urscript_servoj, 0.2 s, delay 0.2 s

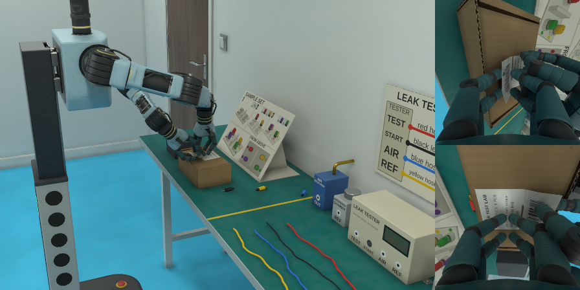R joints 73 10 -104 69 81 -58 -120, 498 15 101, 6 17 -98, -100 -2 -6, 2, tips 19 -9 131, 19 9 130, -19 10 131, -19 -10 131. L joints 46 15 -96 98 2 -83 -83, 443 -10 102, 68 2 -73, 73 3 68, 9, tips 19 12 130, 19 -13 131, -19 -13 130, -19 12 131. Torso joints 814. Base. Camera -181 -1689 831, 37 86 -36, 92 -40 1
servoj([1.2687, 0.1809, -1.8131, 1.1997, 1.4152, -1.0182, -2.0865]) # right
rq_move(251) # right
set_thumb([0.019, -0.009, 0.131]) # right
set_index([0.019, 0.009, 0.130]) # right
set_middle([-0.019, 0.010, 0.131]) # right
set_ring([-0.019, -0.010, 0.131]) # right
servoj([0.8032, 0.2687, -1.6683, 1.7067, 0.0294, -1.4542, -1.4533]) # left
rq_move(235) # left
set_thumb([0.019, 0.012, 0.130]) # left
set_index([0.019, -0.013, 0.131]) # left
set_middle([-0.019, -0.013, 0.130]) # left
set_ring([-0.019, 0.012, 0.131]) # left
set_torso([0.814])
set_base([0.000, 0.000, 0.0000])

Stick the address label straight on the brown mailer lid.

servoj([1.2557, 0.1803, -1.8146, 1.1863, 1.4138, -1.0013, -2.1001]) # right
rq_move(240) # right
set_thumb([0.019, -0.011, 0.132]) # right
set_index([0.019, 0.012, 0.133]) # right
set_ring([-0.019, -0.009, 0.131]) # right
servoj([0.8054, 0.2677, -1.6657, 1.7112, 0.0332, -1.4603, -1.4555]) # left
rq_move(212) # left
set_thumb([0.019, 0.015, 0.131]) # left
set_index([0.019, -0.019, 0.131]) # left
set_middle([-0.019, -0.014, 0.131]) # left
set_ring([-0.019, 0.015, 0.131]) # left
set_base([0.000, 0.000, 0.0001])
